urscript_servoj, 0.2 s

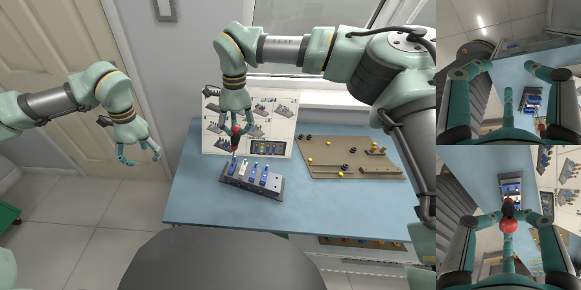R joints 108 8 -102 78 -107 110 -96, 521 -14 1036, -4 -9 -99, 61 -79 5, 22, tips 0 -19 146, 17 9 146, -16 9 145. L joints 90 55 -83 116 -128 119 39, 439 275 979, 0 0 -100, 95 32 0, 63, tips 0 39 147, 34 -20 147, -34 -20 146. Torso joints 356. Base. Head 5 46. Camera 106 9 1392, 69 6 -72, 8 -100 0
servoj([1.8855, 0.1415, -1.7800, 1.3599, -1.8592, 1.9246, -1.6771]) # right
rq_move(216) # right
set_thumb([0.000, -0.019, 0.146]) # right
set_index([0.017, 0.009, 0.146]) # right
set_middle([-0.016, 0.009, 0.145]) # right
servoj([1.5710, 0.9626, -1.4418, 2.0238, -2.2256, 2.0752, 0.6882]) # left
rq_move(142) # left
set_thumb([0.000, 0.039, 0.147]) # left
set_index([0.034, -0.020, 0.147]) # left
set_middle([-0.034, -0.020, 0.146]) # left
set_torso([0.356])
set_base([0.000, 0.000, 0.0000])
set_head([0.0815, 0.7981])

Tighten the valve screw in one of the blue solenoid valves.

servoj([1.8269, 0.1680, -1.7057, 1.3366, -1.9034, 1.9788, -1.1441]) # right
rq_move(243) # right
set_thumb([0.000, -0.002, 0.137]) # right
set_index([0.000, -0.004, 0.135]) # right
set_middle([0.001, -0.002, 0.135]) # right
set_middle([-0.034, -0.019, 0.146]) # left
